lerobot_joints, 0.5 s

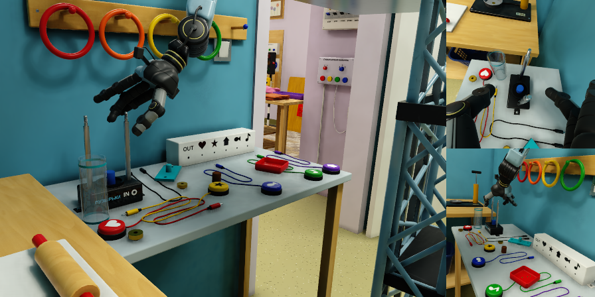R joints 15 67 31 126 136 22 -137, 539 298 206, 14 67 -73, 99 -11 9, 99, tips 0 -62 176, 30 125 157, 0 60 178, -30 123 159. Torso joints 773. Camera -216 812 370, 63 -73 -25, -75 -66 3
{"j1.pos": 15.4, "j2.pos": 66.8, "j3.pos": 30.6, "j4.pos": 125.7, "j5.pos": 136.1, "j6.pos": 21.7, "j7.pos": -137.0, "grip.pos": 65, "thumb_x.pos": 0.0, "thumb_y.pos": -62.2, "thumb_z.pos": 176.0, "index_x.pos": 30.3, "index_y.pos": 124.9, "index_z.pos": 156.9, "middle_x.pos": 0.0, "middle_y.pos": 60.0, "middle_z.pos": 178.2, "ring_x.pos": -30.3, "ring_y.pos": 122.6, "ring_z.pos": 158.9, "t1.pos": 773.5}

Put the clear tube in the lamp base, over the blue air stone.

{"j1.pos": 6.4, "j2.pos": 61.0, "j3.pos": 38.3, "j4.pos": 113.9, "j5.pos": 128.3, "j6.pos": -17.7, "j7.pos": -139.7, "grip.pos": 66, "thumb_x.pos": 0.0, "thumb_y.pos": -62.2, "thumb_z.pos": 175.9, "index_x.pos": 30.3, "index_y.pos": 124.9, "index_z.pos": 157.0, "middle_x.pos": 0.0, "middle_y.pos": 59.8, "middle_z.pos": 178.1, "ring_x.pos": -30.3, "ring_y.pos": 124.9, "ring_z.pos": 156.7, "t1.pos": 773.6}
